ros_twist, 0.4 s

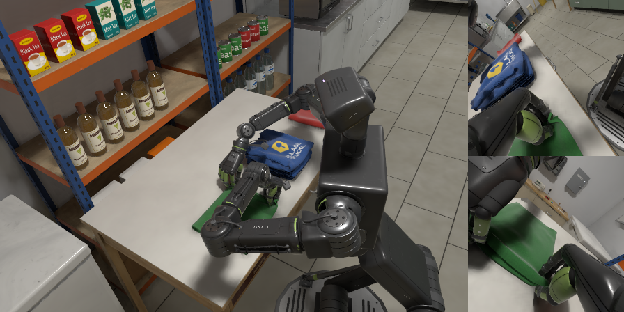R 441 -185 841, 7 19 -98, 31 93 20, 17, tips 15 20 125, 22 52 126, 4 53 126, -13 49 121, -28 54 109. L 267 -131 837, 6 12 -99, 32 94 13, 9, tips 14 -31 125, 21 -55 126, 4 -55 126, -13 -53 122, -28 -55 109. Base. Camera 76 807 1872, 25 -72 -64, -96 -25 -10

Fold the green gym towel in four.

right_twist: {linear: {x: 0.002, y: 0.004, z: 0.006}, angular: {x: 0.02, y: 0.01, z: 0.00}}
right_gripper: {position: 0.000}
right_thumb: {thumb_x: 0.004, thumb_y: 0.044, thumb_z: -0.010}
right_index: {index_x: -0.003, index_y: -0.016, index_z: -0.007}
right_middle: {middle_x: 0.001, middle_y: -0.010, middle_z: -0.003}
right_ring: {ring_x: 0.000, ring_y: 0.000, ring_z: 0.000}
right_little: {little_x: 0.001, little_y: -0.008, little_z: 0.000}
left_twist: {linear: {x: 0.001, y: 0.003, z: 0.000}, angular: {x: 0.02, y: 0.01, z: 0.02}}
left_gripper: {position: 0.000}
left_thumb: {thumb_x: 0.003, thumb_y: -0.020, thumb_z: -0.005}
left_index: {index_x: -0.001, index_y: 0.014, index_z: -0.004}
left_middle: {middle_x: 0.000, middle_y: 0.005, middle_z: 0.000}
left_ring: {ring_x: 0.000, ring_y: 0.007, ring_z: -0.001}
left_little: {little_x: 0.001, little_y: 0.008, little_z: 0.000}
cmd_vel: {linear: {x: 0.000, y: 0.000}, angular: {z: 0.000}}
